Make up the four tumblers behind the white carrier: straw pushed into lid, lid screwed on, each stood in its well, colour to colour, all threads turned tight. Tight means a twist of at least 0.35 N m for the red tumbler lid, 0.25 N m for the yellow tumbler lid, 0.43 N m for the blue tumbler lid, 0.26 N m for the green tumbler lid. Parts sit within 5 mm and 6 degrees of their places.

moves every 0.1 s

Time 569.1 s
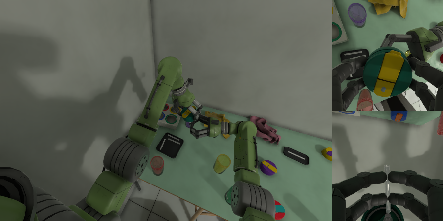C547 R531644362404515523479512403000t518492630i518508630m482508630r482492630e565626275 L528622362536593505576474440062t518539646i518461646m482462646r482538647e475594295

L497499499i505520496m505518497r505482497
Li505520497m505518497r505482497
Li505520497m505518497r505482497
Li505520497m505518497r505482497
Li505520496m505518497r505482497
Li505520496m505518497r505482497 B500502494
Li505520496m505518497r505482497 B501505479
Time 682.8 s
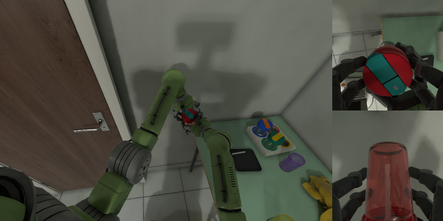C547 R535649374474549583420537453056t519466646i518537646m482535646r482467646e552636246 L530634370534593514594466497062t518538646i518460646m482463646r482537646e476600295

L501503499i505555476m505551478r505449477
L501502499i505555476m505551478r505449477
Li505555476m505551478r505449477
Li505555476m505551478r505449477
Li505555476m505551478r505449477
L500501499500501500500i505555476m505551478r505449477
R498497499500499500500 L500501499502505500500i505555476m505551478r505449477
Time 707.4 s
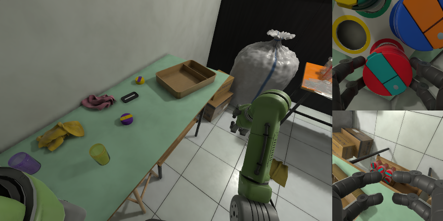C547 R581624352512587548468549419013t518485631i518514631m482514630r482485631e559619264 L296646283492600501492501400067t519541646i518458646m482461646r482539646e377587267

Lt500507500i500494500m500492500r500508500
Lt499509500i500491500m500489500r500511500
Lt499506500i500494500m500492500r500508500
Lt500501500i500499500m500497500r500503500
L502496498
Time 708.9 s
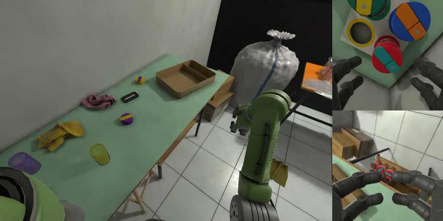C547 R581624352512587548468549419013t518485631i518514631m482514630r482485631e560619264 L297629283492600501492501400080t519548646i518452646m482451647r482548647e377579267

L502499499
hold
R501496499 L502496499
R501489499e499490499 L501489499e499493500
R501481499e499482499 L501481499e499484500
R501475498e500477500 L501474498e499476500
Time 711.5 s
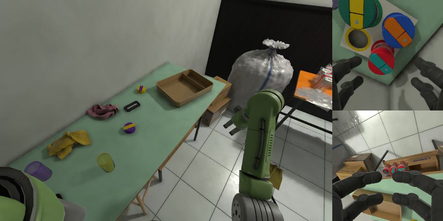C547 R581632352509592538412525459013t518485631i518514631m482514630r482485631e559614264 L305650277485599503486501401080t519548646i518452646m482451647r482548647e387601263

R502520500497547520500 L512531490500503503500
R501520500496548519500e502497509 L507518494e508511497
R500520501496548518500e502497510 L504508497e505508499
R501520501495548516500e502494509 Le501505500
R501520500495547514500
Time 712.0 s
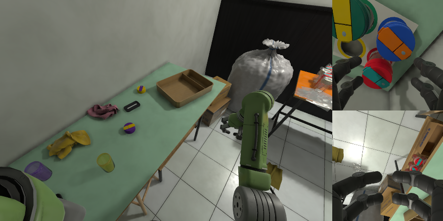C547 R581643353506597523409495542013t518485631i518514631m482514630r482485631e560611268 L307657275483599503484500401080t519548646i518452646m482451647r482548647e392611261

R501515500496541511500
R501511499497530507500
R501506499498518504500
R501503499
R501500499500502501500
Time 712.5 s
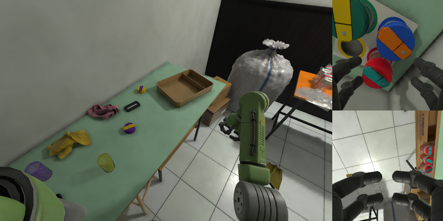C547 R581648353504598517433490573013t518485631i518514631m482514630r482485631e561609270 L307657275483599503484500401080t519548646i518452646m482451647r482548647e392611261

hold
hold
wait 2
B504499498
B512496494
B522493490
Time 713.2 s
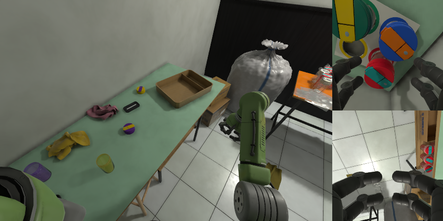C547 R581647353504598517433490573013t518485631i518514631m482514630r482485631e562609272 L307658276484599503484501401080t519548646i518452646m482451647r482548647e393611263

R503502503500500500500 B531490486
B539487482
B546484478
B551483476
B555481474
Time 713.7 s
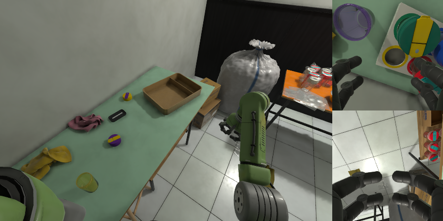C547 R581648353504598517433490573013t518485631i518514631m482514630r482485631e561609270 L307657276483599503484500401080t519548646i518452646m482451647r482548647e393611261

B558480473
B560479472
B559480472
B557481472
B554482474
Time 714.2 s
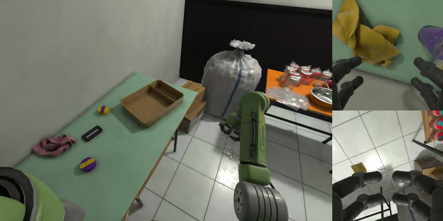C547 R581648353504598517433490574013t518485631i518514631m482514630r482485631e563609272 L307657275483599503484500401080t519548646i518452646m482451647r482548647e394611265

B550483476
B543485480
B536488483
B528491487
B519494491
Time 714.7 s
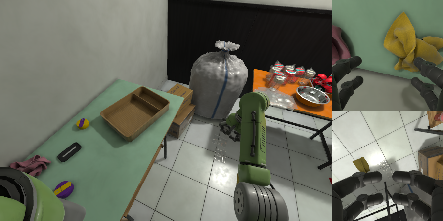C547 R580648352504598517433490573013t518485631i518514631m482514630r482485631e560609269 L307657274483599503484500401080t519548646i518452646m482451647r482548647e391610260

B509497496
B505499497
B509500496
B518499492
B528498488
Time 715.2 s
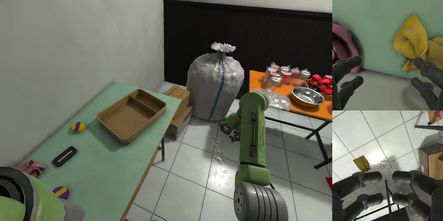C547 R581647354504598518433490573013t518485631i518514631m482514630r482485631e562609273 L307658276484599504484501401080t519548646i518452646m482451647r482548647e393611264

B537498483
B544497480
B550497478
B554496476
B558496474
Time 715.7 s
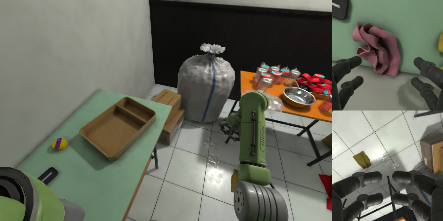C547 R581648353504598517433490574013t518485631i518514631m482514630r482485631e561609270 L307657275483599503484500401080t519548646i518452646m482451647r482548647e392611261

B559495473
B560495473
B560495473
B558496474
R501500498 B553497476
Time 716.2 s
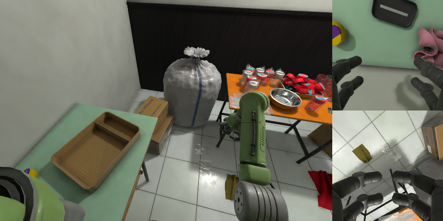C547 R581648352504598517433490574013t518485631i518514631m482514630r482485631e561609270 L307657275483599503484500401080t519548646i518452646m482451647r482548647e392611260

B548497478
B542497481
B535497484
B527498488
B518499492
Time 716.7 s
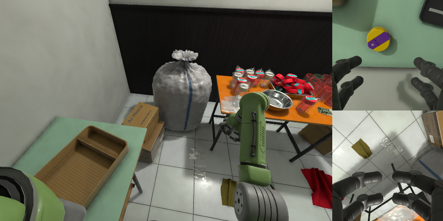C547 R581648352504598517433490573013t518485631i518514631m482514630r482485631e561609269 L307657275483599503484500401080t519548646i518452646m482451647r482548647e392610261

B509500496
hold
hold
hold
hold
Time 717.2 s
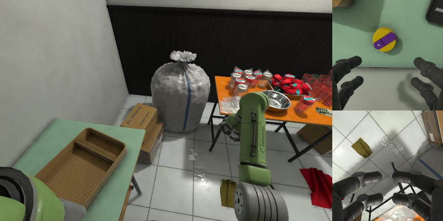C547 R581648353504598517433490573013t518485631i518514631m482514630r482485631e561609270 L307658275484599503484500401080t519548646i518452646m482451647r482548647e392611262

hold
hold
hold
hold
hold
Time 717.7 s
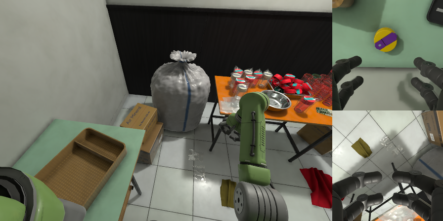C547 R581648352504598517433490574013t518485631i518514631m482514630r482485631e561609270 L307657275483599503484500401080t519548646i518452646m482451647r482548647e392611261

L501509499
L502520500
L503535501500501500500
L503543501
L503540500500501501500
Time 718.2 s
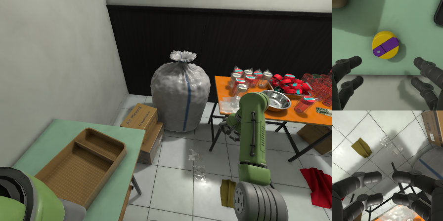C547 R581648353504598517433490573013t518485631i518514631m482514630r482485631e561609270 L308671276484599503483500401080t519548646i518452646m482451647r482548647e393615261

L502528499
L501513499
hold
hold
L501499499
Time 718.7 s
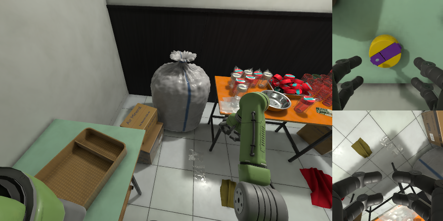C547 R581648353504598517433490573013t518485631i518514631m482514630r482485631e561609270 L308678276483598503483500401080t519548646i518452646m482451647r482548647e395618261

hold
hold
hold
L500499500
hold
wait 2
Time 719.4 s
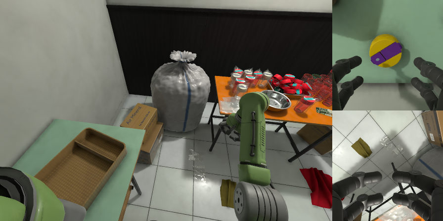C547 R581648353504598517433490573013t518485631i518514631m482514630r482485631e561609270 L308678276483598503483500401080t519548646i518452646m482451647r482548647e394618261

L502506500
L502513500
L502522501
L501527502
L502529501
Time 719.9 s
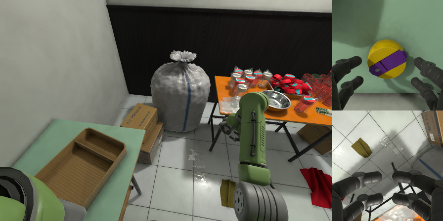C547 R581648353504598517433490573013t518485631i518514631m482514630r482485631e561609270 L308689277483599503483500401080t519548646i518452646m482451647r482548647e394619262

L501525500
L501518500
L501510499
L501504499
hold
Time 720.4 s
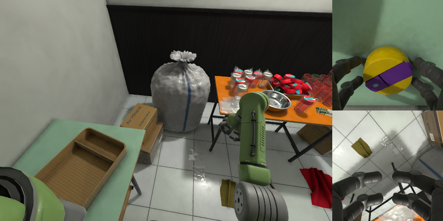C547 R581648353504598517433490573013t518485631i518514631m482514630r482485631e561609270 L308696277483598503483500401080t519548646i518452646m482451647r482548647e394620262

hold
hold
L501499499501501500500t500495500i500506500m500506500r500494500
Lt500490500i500512500m500511500r500489500
L501499499500500500500t500490500i500512500m500512500r500488500
Lt500490500i500511500m500512500r500489500
